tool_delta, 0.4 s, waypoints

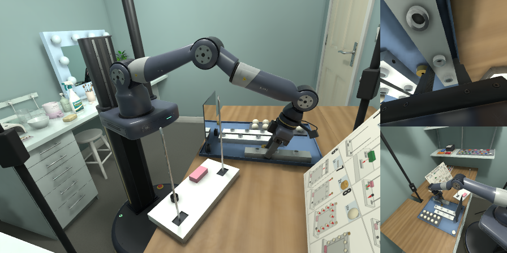R 240 424 615, -39 91 14, -33 0 -95, 40. Base. Camera 454, -5 43 90, 99 12 0

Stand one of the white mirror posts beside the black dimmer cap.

R498501494500500500490 B500500500
